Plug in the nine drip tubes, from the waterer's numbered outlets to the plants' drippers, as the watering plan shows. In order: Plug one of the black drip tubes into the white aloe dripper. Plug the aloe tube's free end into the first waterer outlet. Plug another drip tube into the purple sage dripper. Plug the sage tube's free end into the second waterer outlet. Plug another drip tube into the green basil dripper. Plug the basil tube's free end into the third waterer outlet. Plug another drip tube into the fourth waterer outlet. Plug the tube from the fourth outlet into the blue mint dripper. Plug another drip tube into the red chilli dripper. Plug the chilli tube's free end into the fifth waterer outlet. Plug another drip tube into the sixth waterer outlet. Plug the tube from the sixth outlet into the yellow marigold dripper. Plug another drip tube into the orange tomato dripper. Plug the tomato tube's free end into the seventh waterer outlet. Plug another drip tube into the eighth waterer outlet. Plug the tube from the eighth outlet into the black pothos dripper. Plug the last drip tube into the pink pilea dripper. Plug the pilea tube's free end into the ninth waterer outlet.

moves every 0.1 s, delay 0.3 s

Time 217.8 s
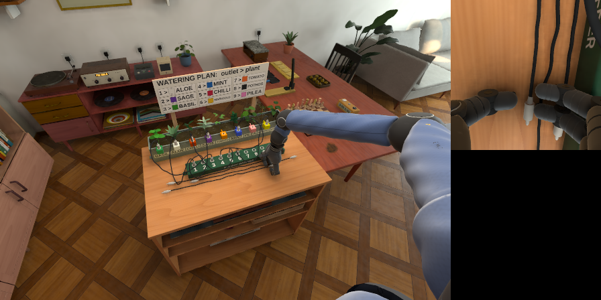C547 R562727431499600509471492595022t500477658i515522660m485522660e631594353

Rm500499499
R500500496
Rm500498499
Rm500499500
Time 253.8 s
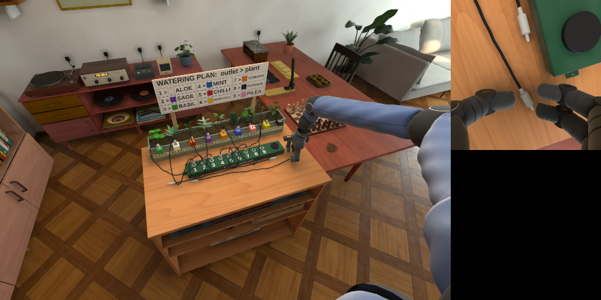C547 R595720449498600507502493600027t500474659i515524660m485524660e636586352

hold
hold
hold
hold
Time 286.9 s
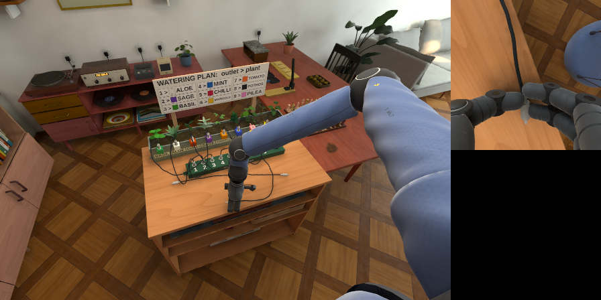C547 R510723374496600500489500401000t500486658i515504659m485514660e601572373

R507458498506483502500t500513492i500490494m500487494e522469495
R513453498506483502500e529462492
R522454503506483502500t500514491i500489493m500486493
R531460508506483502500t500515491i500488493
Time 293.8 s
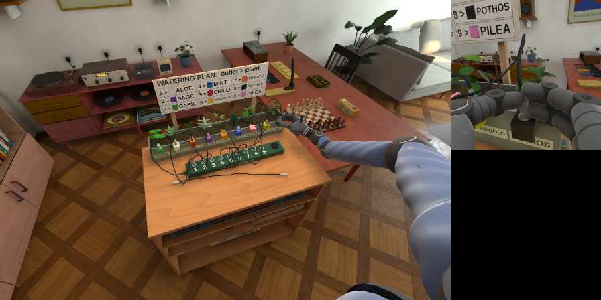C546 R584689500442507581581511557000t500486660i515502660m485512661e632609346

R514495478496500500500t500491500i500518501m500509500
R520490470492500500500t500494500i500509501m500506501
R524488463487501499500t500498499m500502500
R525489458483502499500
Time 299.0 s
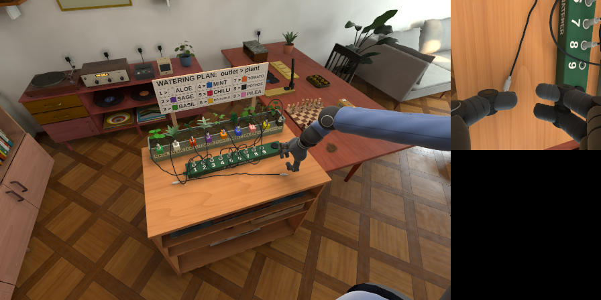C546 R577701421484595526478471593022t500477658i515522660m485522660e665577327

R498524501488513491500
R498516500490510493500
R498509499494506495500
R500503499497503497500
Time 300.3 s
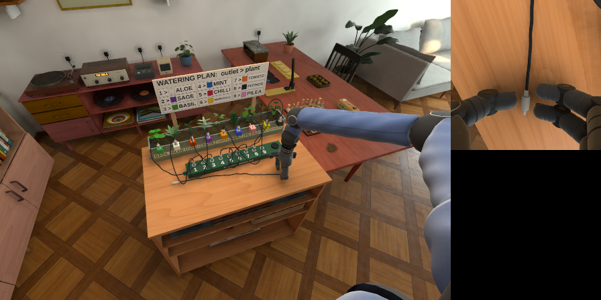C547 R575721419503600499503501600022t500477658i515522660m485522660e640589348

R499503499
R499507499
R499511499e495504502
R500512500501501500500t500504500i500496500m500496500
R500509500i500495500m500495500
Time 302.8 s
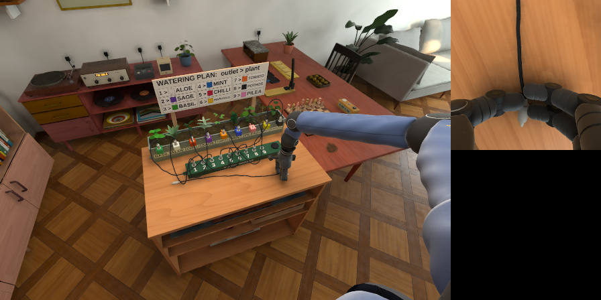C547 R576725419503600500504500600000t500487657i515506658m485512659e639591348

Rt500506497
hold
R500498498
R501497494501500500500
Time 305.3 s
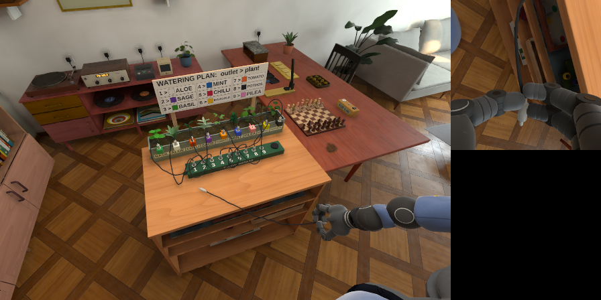C546 R602714347475589538508463592000t500487658i515505659m485512661e693563272

Rt500507496
hold
hold
hold
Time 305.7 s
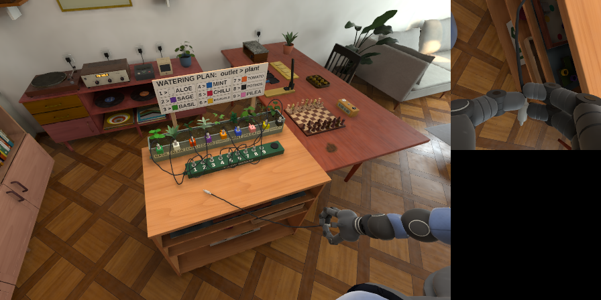C546 R606714345473587541509459591000t500487659i515505660m485512661e694560268

hold
hold
R498496502501501502500
R497492507502503503500
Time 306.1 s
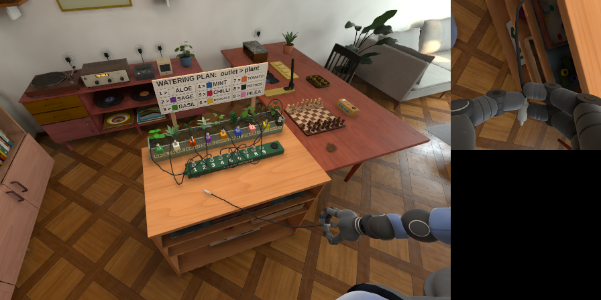C546 R606714345473587541509459591000t500487659i515505660m485512662e694560268

R495486514504506505500
R493480521505508507500
R491474530506508508500
R489468537506508508500
R488466540506508508500
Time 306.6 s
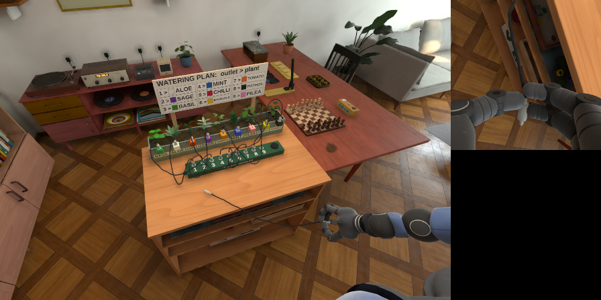C546 R605711348472585545515457589000t500487659i515505660m485512662e694559267

R487466541506508509500
R486468542506508509500t500509495i500494497m500490495
R484469542506508509500t500508495i500495497m500491495
R482471543506507509500
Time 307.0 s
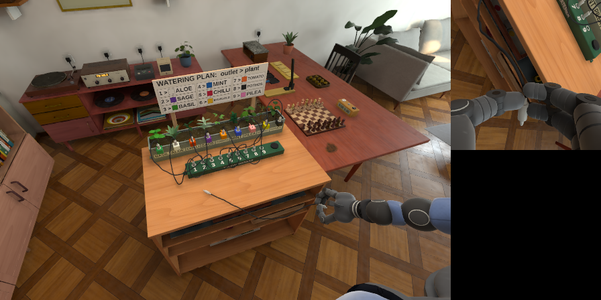C546 R601699363468577555531453583000t500487659i515506660m485512662e694558268

R481474543506507510500m500490495
R480476544506507510500m500491495
R478478545506507510500m500490495e493513525
R476481545506507510500e491514529
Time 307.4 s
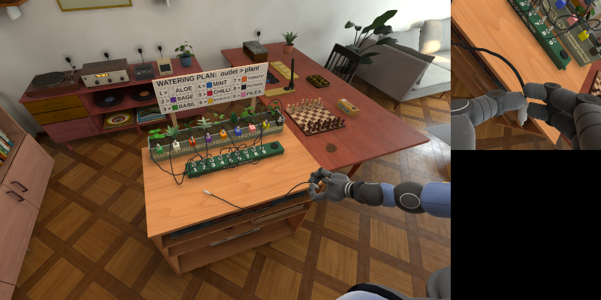C546 R594686382465568565546452575000t500487659i515505660m485512662e694561272

R473480549506507511500t500510494i500493496m500489494e489519531
R472483548505506511500t500509495i500495497m500490495e487522531
R474486544505506510500t500510494i500493496m500489494e486522530
R473486544506506511500t500512493i500492495m500488493e484522532
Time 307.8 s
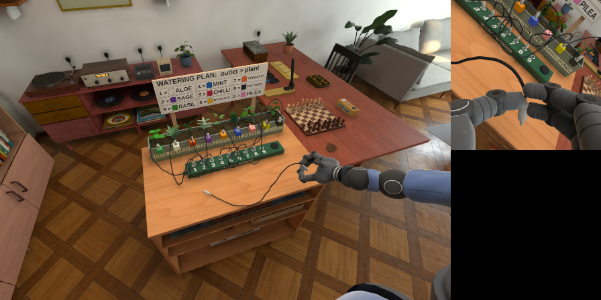C546 R586677401462557573560455566000t500487659i515505660m485512662e690567281

R473487545506505511500t500513492i500491494m500487492
R473489546506505511500t500514491i500490494m500485492
R473490545505505511500t500516490i500489493m500484491
R473491545505505511500e476525533
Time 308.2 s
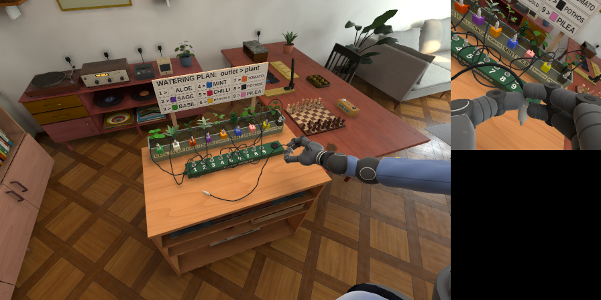C546 R574670421461546580572461558000t500487659i515505660m485512661e685575295

R473491546506504511500e473525534
R472494547506504511500e471527533
R473497546505504511500e469529532
R473498547505503512500e466530531
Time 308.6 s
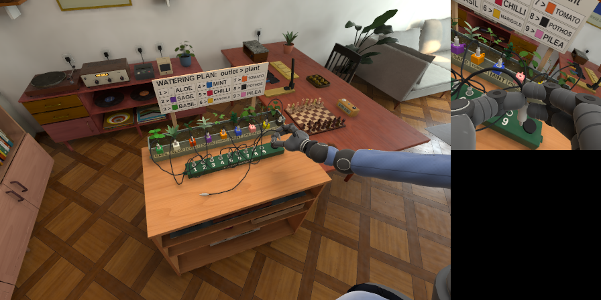C546 R563666442459533585581470550000t500488659i515505659m485511661e676586308

R474498547505503512500e463531530
R474500547505503512500e460531530
R475504546505503511500e457533529
R480512538504502508500e459531524
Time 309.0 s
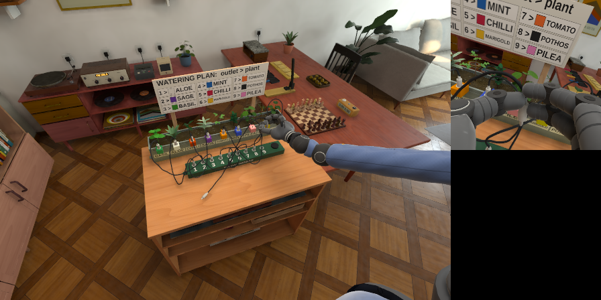C546 R552664462459520589588481545000t500488659i515505659m485512661e663597322

R485521528503501505500e464528517
R493526515502501503500e472524510
R497529504e480520504
R500526498
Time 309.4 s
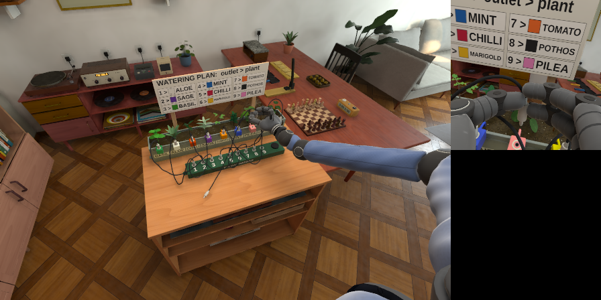C547 R542666481459508591591493541000t500488659i515505659m485512661e646609333

R499520497t500512492i500492495m500487493
R500512498t500509495i500494497m500489495
R499507498t500507496i500496498m500491496
R499502498
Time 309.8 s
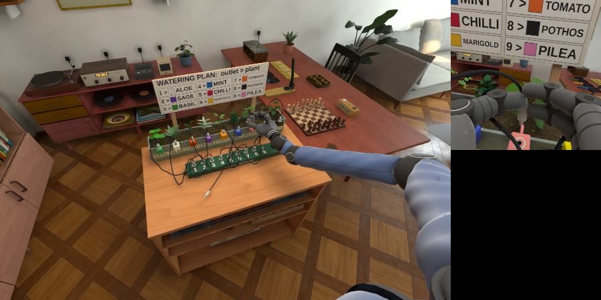C547 R541678486459505591591495541000t500488659i515505659m485512661e638617336

Ri500495497m500490495
hold
hold
hold
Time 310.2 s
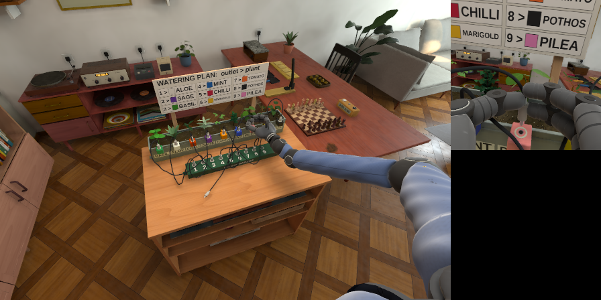C546 R541682486460505591591495541000t500487659i515505660m485512662e636620335

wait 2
R498498498
hold
R499498499
hold
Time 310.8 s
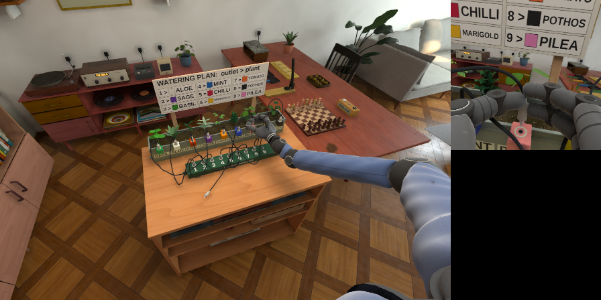C546 R541682486460505591591495540000t500487659i515505660m485512662e636620335

hold
R500501498
R501504498
R501505499
R500503499
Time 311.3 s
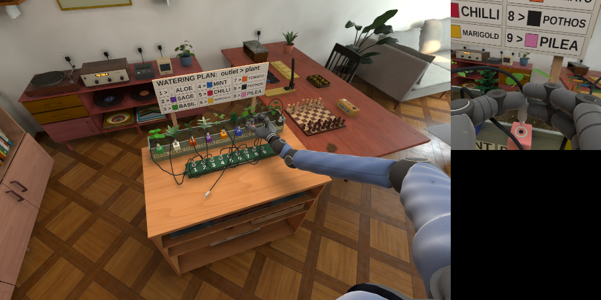C546 R541682485460505591591495540000t500487659i515505660m485512662e636620335

R499503499
R500504499
R500504498
R500504497e495503502
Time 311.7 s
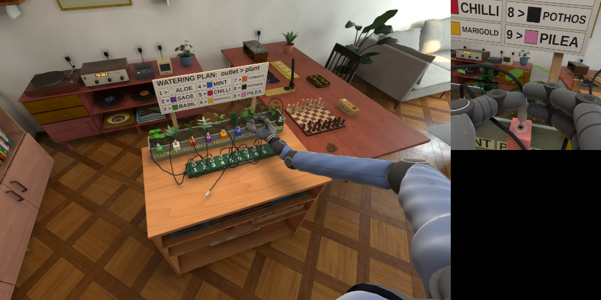C546 R541684485460505591591495541000t500487659i515505660m485512662e635621335

R499505497501500500500t500509495e494504502
R499507498t500510494i500493496m500488494
R500508498t500512493i500492495m500487493
R500509498t500513492i500491494m500486492
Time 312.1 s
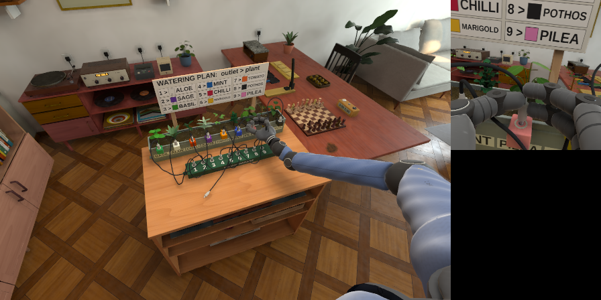C546 R541686485460505591591495541000t500487659i515505660m485512662e635622335

R500509497t500515490i500490493m500485491
R499506498t500516490i500489493m500484491
hold
Rt500516490
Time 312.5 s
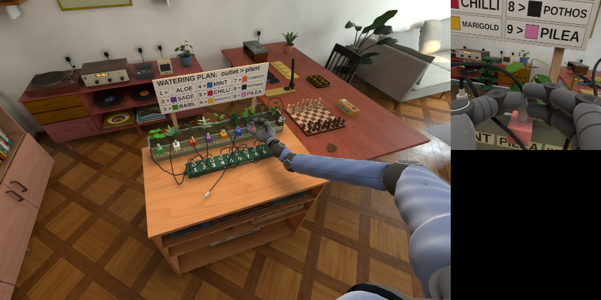C546 R542688486460504591591494540000t500487659i515505660m485511662e633623336

hold
hold
R500502498t500513491i500492494m500486491
R500499497t500504496i500502498m500495495
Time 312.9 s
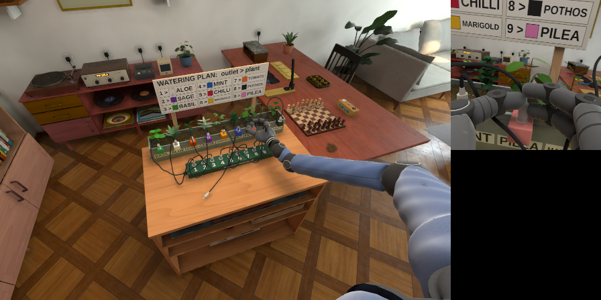C546 R542688486460504591591495540000t500488659i515504659m485512662e633624336

R502498493t500493500i500513500m500506497
R504496487t500489502i500516501m500510499
R508491477t500488502i500515502m500511500e517493490
R511482469501500499500t500491500i500508501m500510501e526487486
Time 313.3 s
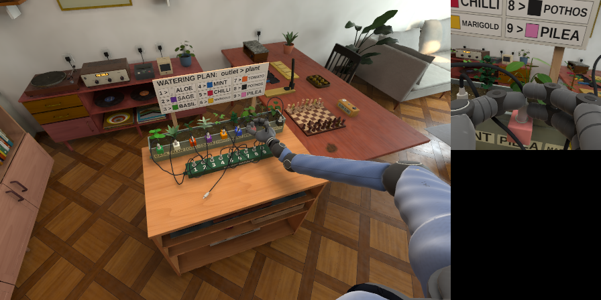C546 R542688485460505591591495540000t500487659i515506659m485512661e634623335

R512471465501500496500m500507500e533478484
R511466462501499492500t500500499m500501500e537472483
R508471457502498487500t500502499m500498500e536470482
R505482451502497483500t500503500e533473481
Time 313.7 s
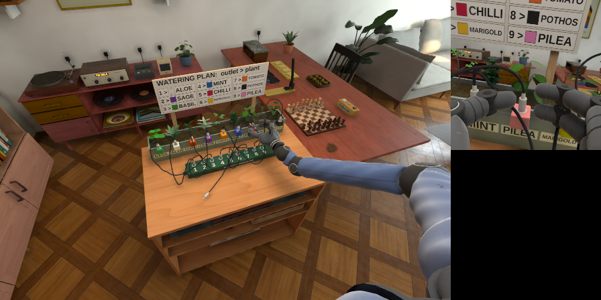C547 R546683475460505592591493540025t500475660i515522660m485523660e641620330

R502491448502497481500m500498500e529477480
R501496447502496480500e525481480
R500499446501496480500e523482480
R500500448501495481500e520483482
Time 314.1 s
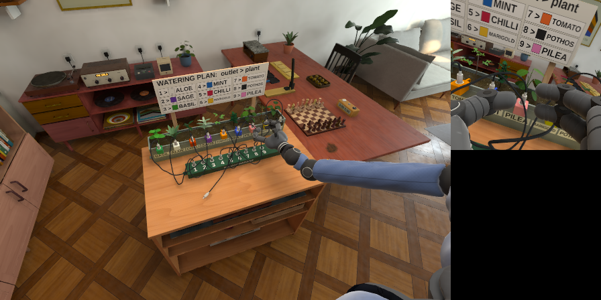C546 R549674457460512591587474541024t500476659i515522660m485522660e657608323

R499500458502495481500e516485486
R499500472503494479500e511486492
R499500486509491470500e506488498
R499499495516488462500e502491503
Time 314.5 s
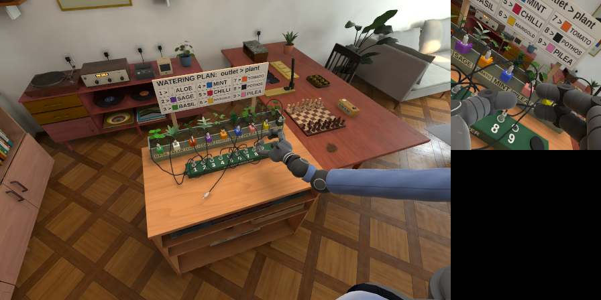C546 R550674435460522589574450545023t500477659i515522660m485522660e667600315

R499499499519487457500e500492505
R499499499519487456500
R499497499520486456500
R499499498520486456500e499493506
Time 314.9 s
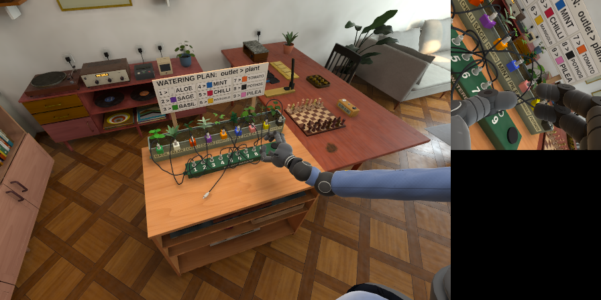C546 R550674430460526588536416541023t500477659i515522660m485522660e669595314

R500498499520487457500
R499498500520487457500e498493507
R499499499520487456500
R499498499520487456500e498492507
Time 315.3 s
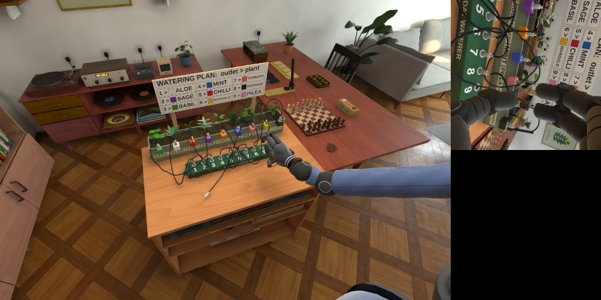C546 R550674430460526588469406514023t500477659i515522660m485522660e669592316

R499498499520486456500
R499498499520486456500e498493506
R499499498520487457500
R499498498520487457500e497492508
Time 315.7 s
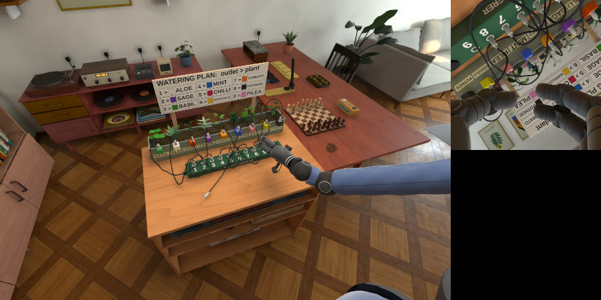C546 R550674430460526588419445480023t500477659i515522660m485522660e668590319

R499498499520487456500
R498499500520487456500
R499500499519487456500e496493508
R500498499520487456500
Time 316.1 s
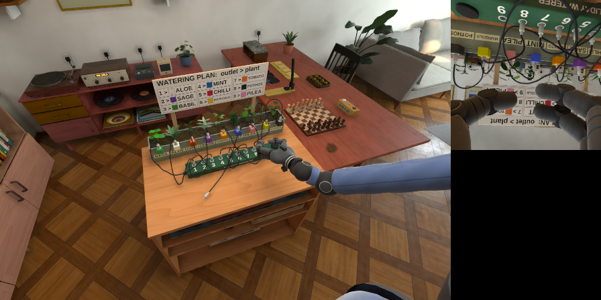C546 R550674430460526588411512456023t500477659i515522660m485522660e667587321

R500497499520487456500e496492508
R499499498517488462500
R498498498510493478500
hold
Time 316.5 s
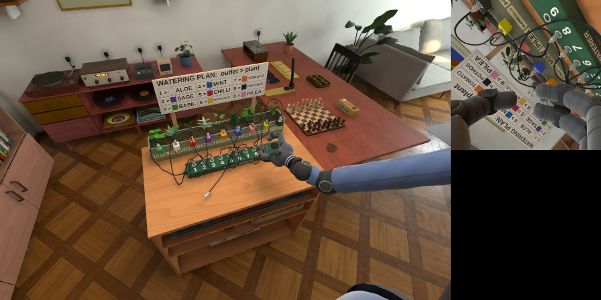C546 R550674430460526588449573455023t500477659i515522660m485522660e666583325

hold
R492501493496498494500
R484504486491496487500
R474508476489495484500e496480511
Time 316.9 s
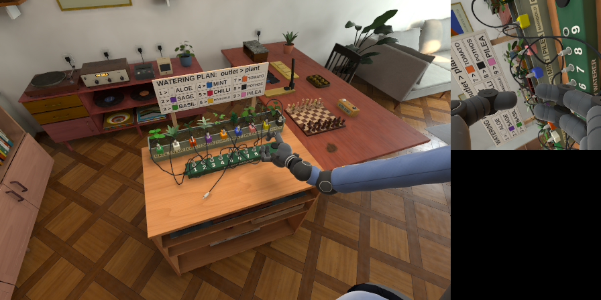C546 R550674430460526588475589462023t500477659i515522660m485522660e665582326

R465512467489494484500e490487516
R460514464489493484500e489498514
R459515464488493484500e485501517
R460515464488492485500e478496525
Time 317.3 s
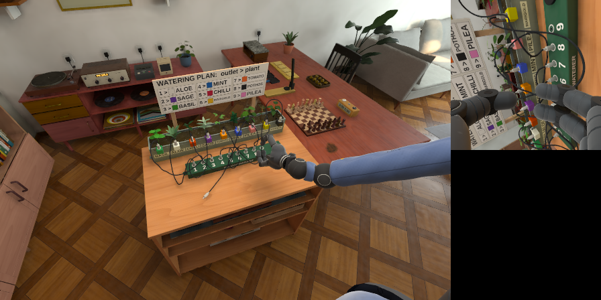C546 R542678423461543582493587451023t500477659i515522660m485522660e664577329

R460515464488492485500e470491534
R460516465487491485500e461491539
R459515466487491486500e454490543
R459516467487491487500e445491545
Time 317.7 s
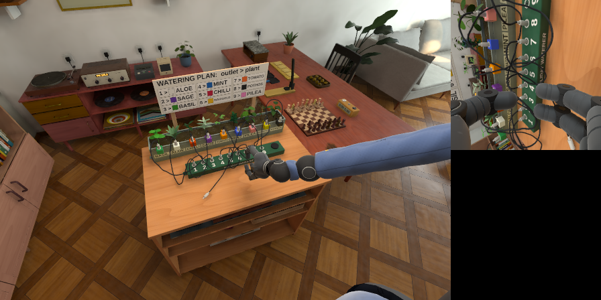C546 R525686407465563569518577439022t500477659i515522660m485522660e657576337

R459518468487490487500
R459520470487490487500
R458522472486490487500
R456526480486490487500e426502536
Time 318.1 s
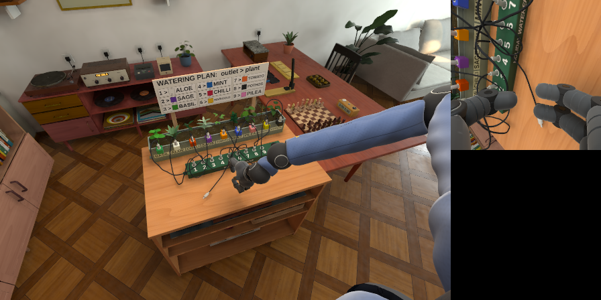C546 R508694392470580553540561431022t500477659i515522660m485522660e638574354

R457530489486489488500e427504529
R462532502486489489500
R470531514486489490500
R479525519486488491500
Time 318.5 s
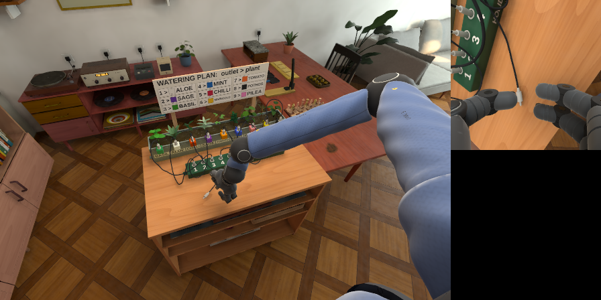C546 R491705382479592533560539430022t500477659i515522660m485522660e610574370

R485519518486489492500
R490512513490492495500
R493506507494495497500
R498502502497497498500
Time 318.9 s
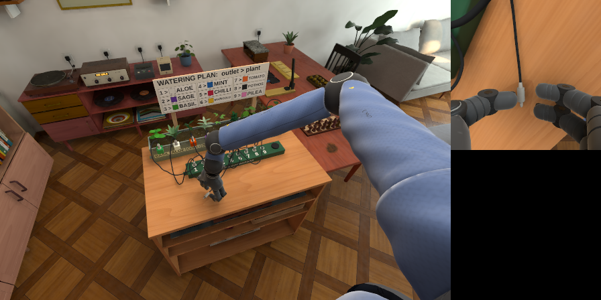C547 R481718387489599510576515436022t500477659i515522660m485522660e586577376

hold
hold
hold
hold
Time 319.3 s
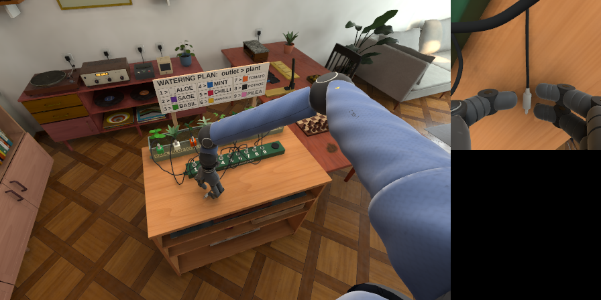C547 R478721390493600501580506441022t500477659i515522660m485522660e576578378

hold
R499499500
hold
R499499499
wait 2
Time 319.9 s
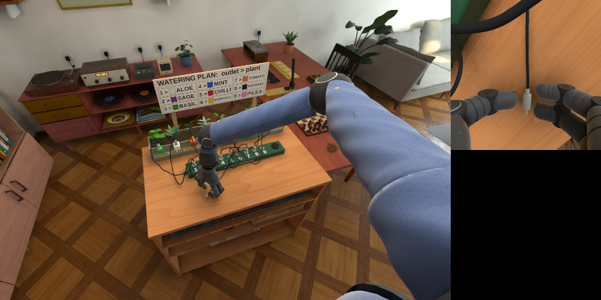C547 R478721390493600501580507441022t500477659i515522660m485522660e576578378

R499503499
R499507499
R499511499500499500500
R499512499t500503500i500496500m500496500
R499510498t500504500i500495500m500495500
R500505498501499500500t500504500i500495500m500495500
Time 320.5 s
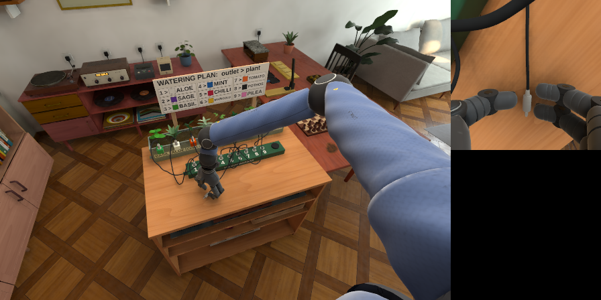C547 R478723390493600501580506441022t500477659i515522660m485522660e576579378

R500502499t500504500i500495500m500495500
Rt500503500i500495500m500495500
R499500499t500503500i500495500m500495500
Rt500504499i500495500m500495500
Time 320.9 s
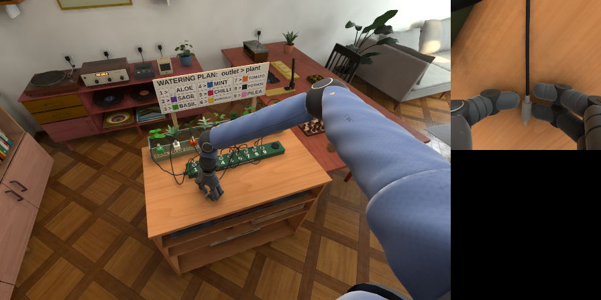C547 R478727390493600501581507442015t500480659i515518660m485518660e575582377

Rt500500499i500496500m500500501
Ri500496501m500501500
Ri500496501
Ri500495500
